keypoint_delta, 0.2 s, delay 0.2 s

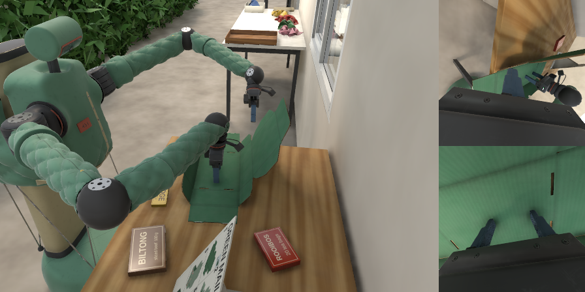R -10 738 982, 0 100 0, -7 0 -100, 74. L 148 652 1260, -5 70 -71, -11 -71 -70, 0. Base. Camera 753, 0 53 85, 100 0 0

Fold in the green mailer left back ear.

R500508499501500500501500500 L510528494499491493497492491 B500500501
